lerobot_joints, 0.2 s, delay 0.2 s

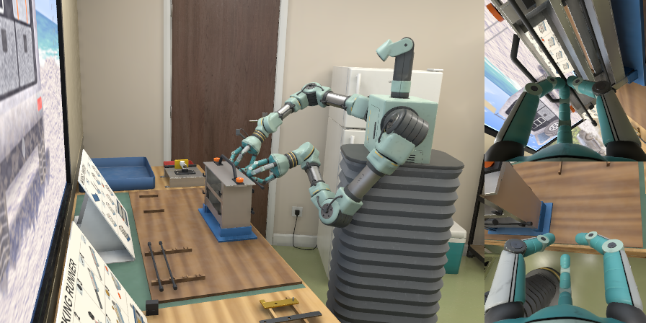R joints 104 48 -131 96 108 -16 136, 621 -218 165, 50 50 -71, 6 -84 -54, 38, tips 0 -27 146, 23 14 146, -24 14 146. L joints 28 -5 -53 111 -6 -128 98, 536 41 195, 87 38 -32, -29 -14 -95, 2, tips 0 12 147, 6 -5 146, -6 -5 146. Torso joints 452. Base. Camera 418 1550 611, 10 -97 -23, -99 -11 4
{"right_j1.pos": 104.5, "right_j2.pos": 47.9, "right_j3.pos": -131.1, "right_j4.pos": 95.8, "right_j5.pos": 108.1, "right_j6.pos": -16.4, "right_j7.pos": 136.4, "right_grip.pos": 27, "right_thumb_x.pos": 0.0, "right_thumb_y.pos": -26.8, "right_thumb_z.pos": 146.2, "right_index_x.pos": 23.4, "right_index_y.pos": 13.6, "right_index_z.pos": 146.1, "right_middle_x.pos": -23.6, "right_middle_y.pos": 13.9, "right_middle_z.pos": 146.5, "left_j1.pos": 27.7, "left_j2.pos": -5.3, "left_j3.pos": -52.7, "left_j4.pos": 111.1, "left_j5.pos": -6.0, "left_j6.pos": -127.7, "left_j7.pos": 98.0, "left_grip.pos": 2, "left_thumb_x.pos": 0.0, "left_thumb_y.pos": 11.9, "left_thumb_z.pos": 146.6, "left_index_x.pos": 5.9, "left_index_y.pos": -4.9, "left_index_z.pos": 145.9, "left_middle_x.pos": -5.9, "left_middle_y.pos": -5.0, "left_middle_z.pos": 146.3, "t1.pos": 451.7, "forward.pos": 0.0, "left.pos": 0.0, "turn_left.pos": 0.0}

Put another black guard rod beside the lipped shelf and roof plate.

{"right_j1.pos": 104.5, "right_j2.pos": 47.9, "right_j3.pos": -131.1, "right_j4.pos": 95.8, "right_j5.pos": 108.1, "right_j6.pos": -16.4, "right_j7.pos": 136.5, "right_grip.pos": 27, "right_thumb_x.pos": 0.0, "right_thumb_y.pos": -26.1, "right_thumb_z.pos": 146.0, "right_index_x.pos": 23.3, "right_index_y.pos": 13.6, "right_index_z.pos": 146.2, "right_middle_x.pos": -23.8, "right_middle_y.pos": 14.6, "right_middle_z.pos": 146.4, "left_j1.pos": 30.6, "left_j2.pos": -2.2, "left_j3.pos": -52.2, "left_j4.pos": 108.6, "left_j5.pos": -3.5, "left_j6.pos": -124.1, "left_j7.pos": 98.4, "left_grip.pos": 0, "left_thumb_x.pos": 0.0, "left_thumb_y.pos": 1.4, "left_thumb_z.pos": 141.1, "left_index_x.pos": -4.6, "left_index_y.pos": 2.8, "left_index_z.pos": 138.1, "left_middle_x.pos": 5.8, "left_middle_y.pos": 3.9, "left_middle_z.pos": 138.2, "t1.pos": 451.5, "forward.pos": 0.1, "left.pos": 0.0, "turn_left.pos": 0.0}
